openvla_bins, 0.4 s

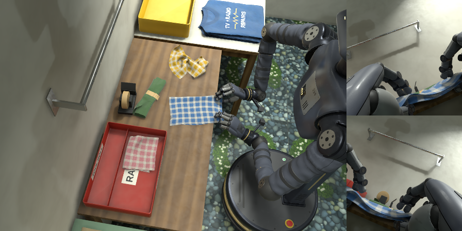R 219 -77 1627, -92 37 14, -34 -56 -76, 18, tips 15 29 124, 24 61 126, 6 63 125, -10 40 66, -21 39 60. L 211 10 1570, -80 -25 55, 35 56 75, 18, tips 15 -30 124, 24 -61 125, 6 -63 125, -10 -40 66, -21 -39 60. Base. Camera 2099, 3 -54 -84

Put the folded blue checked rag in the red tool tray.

129 128 127 128 128 128 11 128 132 128 128 121 128 128 123 128 128 128 128 128 128 128 132 128 126 128 128 128 13 127 124 128 128 133 128 128 132 128 128 128 128 128 128 128 128 128 128
